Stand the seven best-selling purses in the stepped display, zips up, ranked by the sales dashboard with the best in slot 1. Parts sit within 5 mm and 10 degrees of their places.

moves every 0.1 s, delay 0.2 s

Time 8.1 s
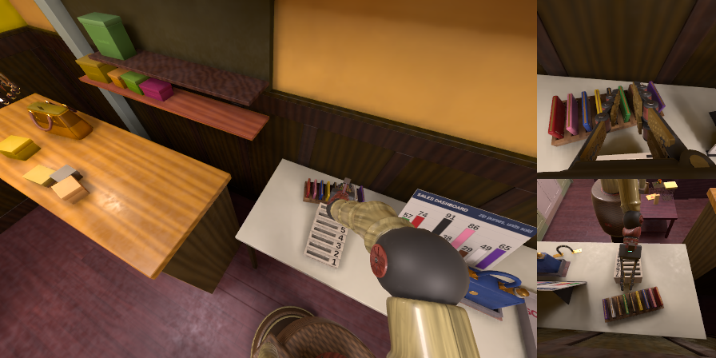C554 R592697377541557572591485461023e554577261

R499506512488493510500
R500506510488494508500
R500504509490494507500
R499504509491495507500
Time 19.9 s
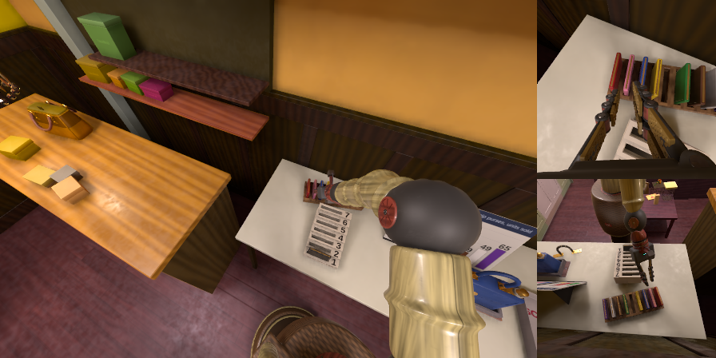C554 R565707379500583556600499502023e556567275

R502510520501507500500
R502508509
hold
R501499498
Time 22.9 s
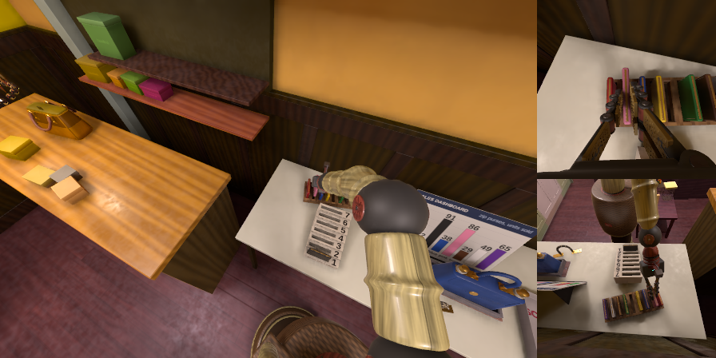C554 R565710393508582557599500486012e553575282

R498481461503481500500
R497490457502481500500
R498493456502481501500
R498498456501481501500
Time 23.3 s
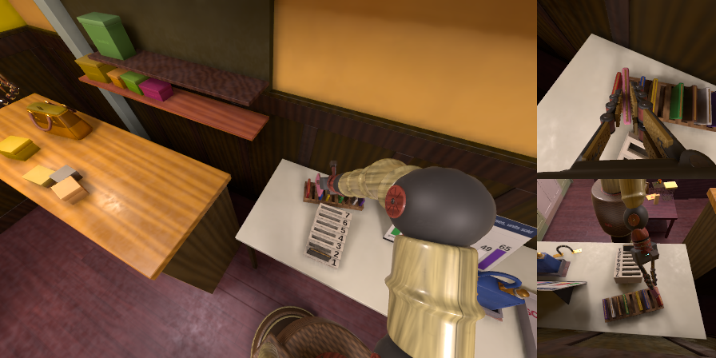C554 R565697382494579561599500510012e558560274

R498499456500481501500
R498499456500480500500
R498498456500480500500
R498498456499480500500
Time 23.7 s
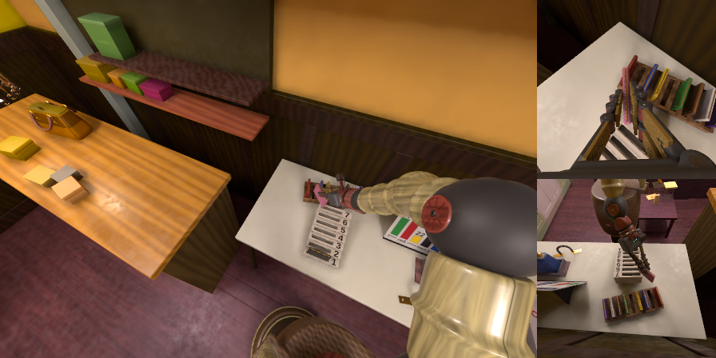C554 R564695364477578558593500537012e564555266

R498498456499480500500
R499497456499481500500
R499497456498481499500
R499499456498480499500
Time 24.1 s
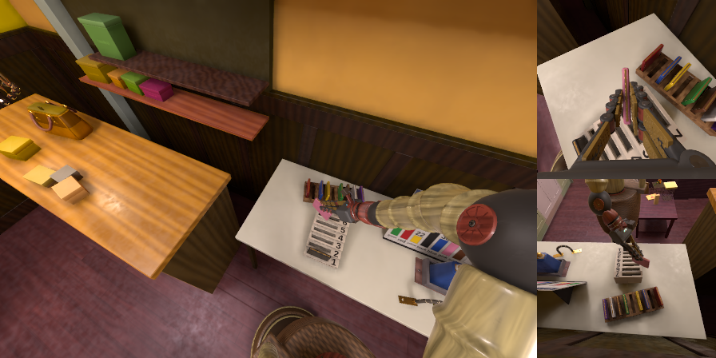C554 R564695346461578549578499563012e569552260

R499501456498480498500
R499508458498480498500
R499516461498481498500
R499525471498486498500
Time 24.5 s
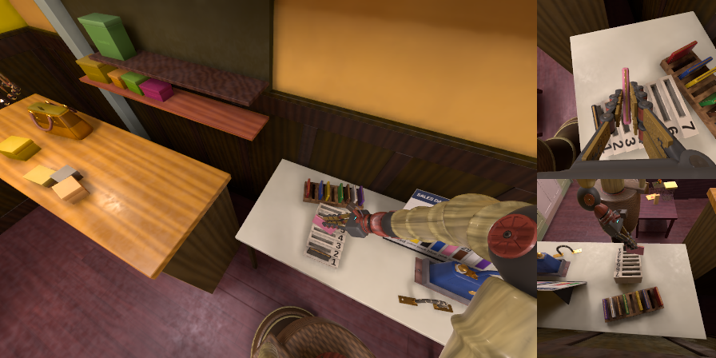C554 R563695328451580535557499582012e573549256

R499529482499492499500
R499523490500496499500
R500514495
R501505497
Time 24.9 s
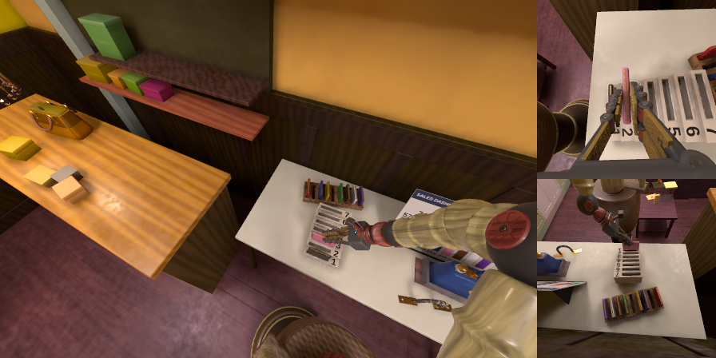C554 R563705316447582523539500592012e577554260

R500500498500500500500
hold
hold
hold
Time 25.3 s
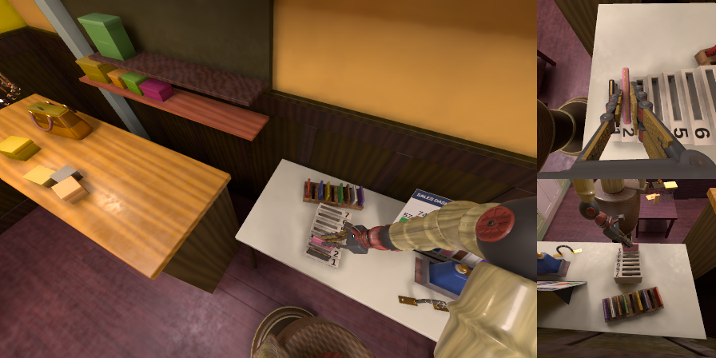C554 R563709315447582522538500592012e579557262

hold
R500505497
R500511497
R500514498
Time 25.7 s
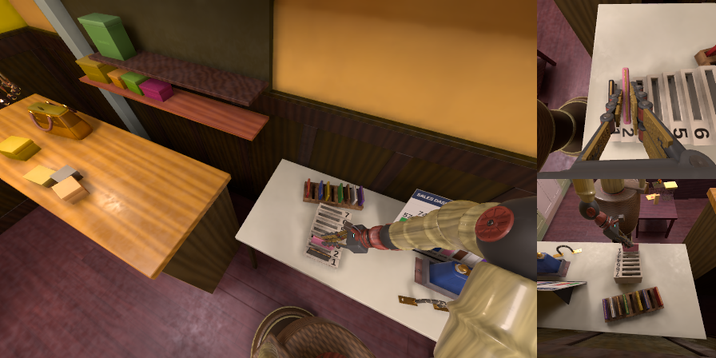C554 R563709315447582522538500592012e579557262

R500513498500499500500
R500513498
R500512498
R500510498
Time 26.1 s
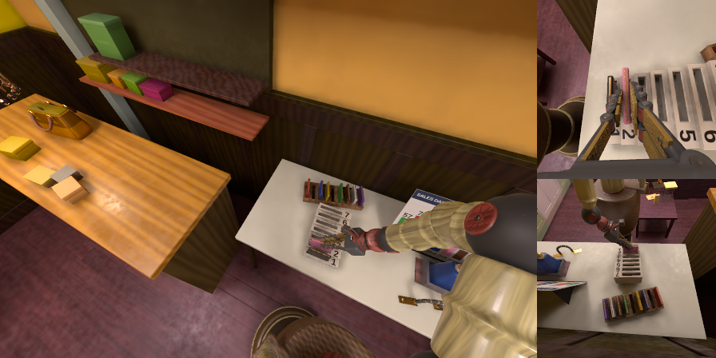C554 R563716314447582521537500593012e581561265

R500507498
R500504499
hold
hold
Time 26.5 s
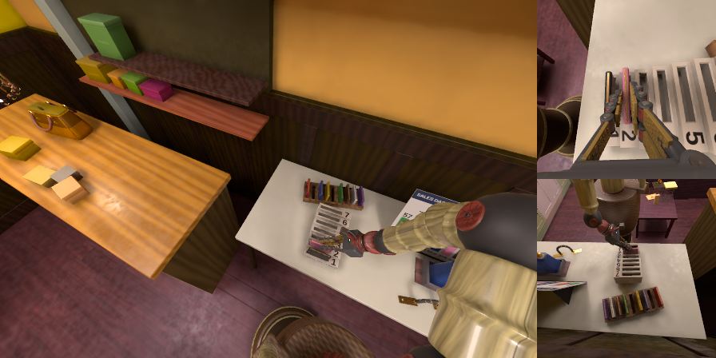C554 R563721314447582521537500593012e582565268

R500499498500500500511
R500497498
R500486498
R499473501500501500500
R498465511500505500500
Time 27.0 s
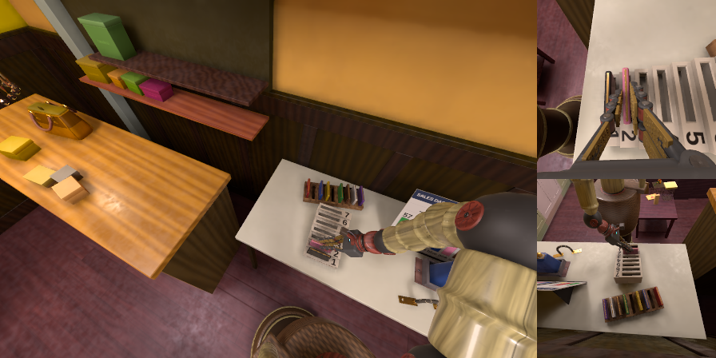C554 R563720314447582521537500593012e583565268

R497467522500510500500
R498478531500515500500
R498489535500518500500
R498496537500519501500
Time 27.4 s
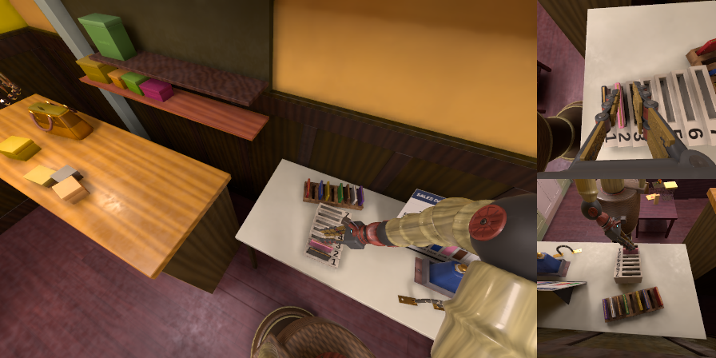C554 R563707322450582527547500588023e577557263

R497498537501519501500
R497499536501519500500
R497499536501520499500
R497499536501520500500
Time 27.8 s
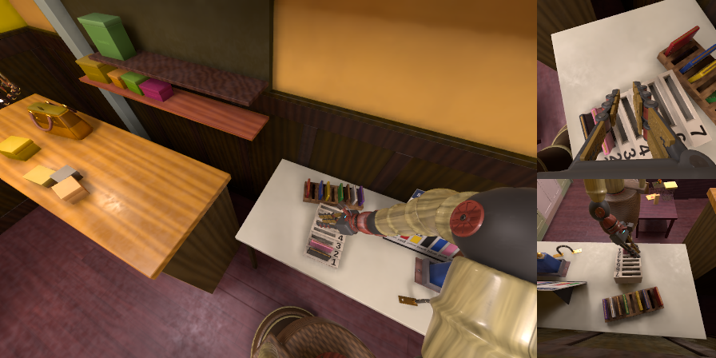C554 R561706338459582539570501572023e572556264

R498499536501520500500
R498499536500520500500
R498499536500519499500
R498499537501519499500
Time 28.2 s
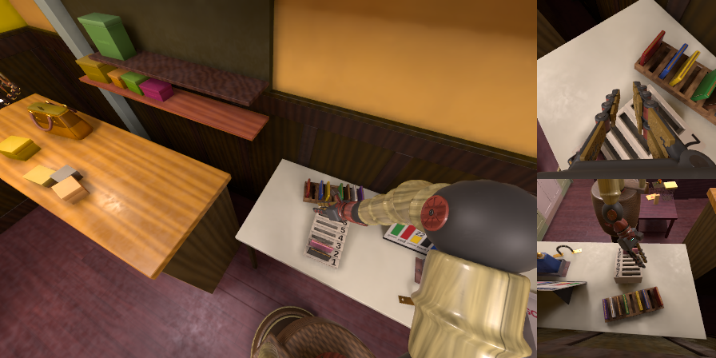C554 R560706354472582550588501548023e566558269

R498500536501520500500
R498499536501520500500
R498499536501520499500
R497500536500520499500
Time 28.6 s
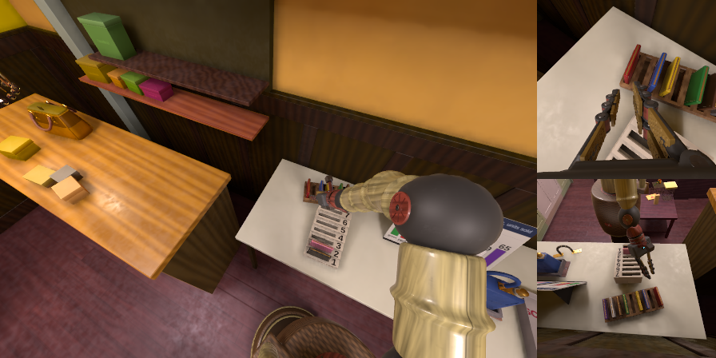C554 R559707371487582556598501521023e559562273

R497503534500519500500
R497506533501516500500
R498509529501513499500
R499509519501508499500
